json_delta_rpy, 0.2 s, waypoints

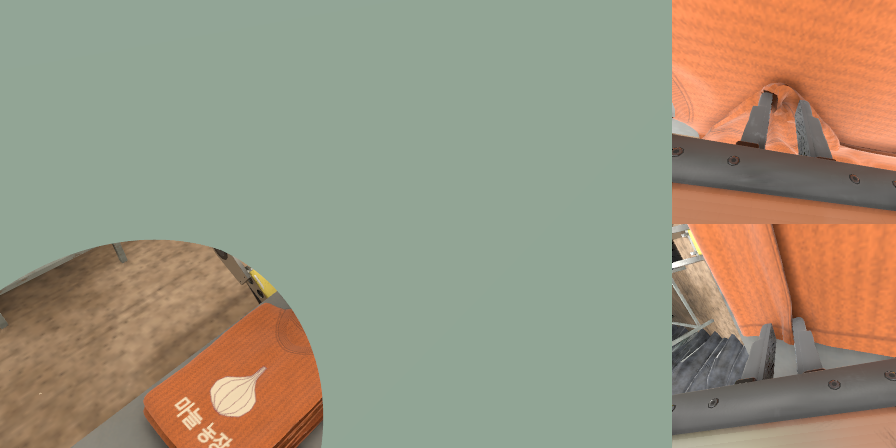R 445 -256 23, -54 0 -84, 84 0 -54, 19. L 536 247 35, -41 1 -91, -1 -100 0, 26. Base. Camera 1041 -764 750, -58 60 -56, 75 66 -8

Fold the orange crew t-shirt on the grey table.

{"right": {"position": {"x": 0.2, "y": -0.1, "z": -0.3}, "grip": 0.22}, "left": {"position": {"x": 0.0, "y": 0.2, "z": 0.0}}}
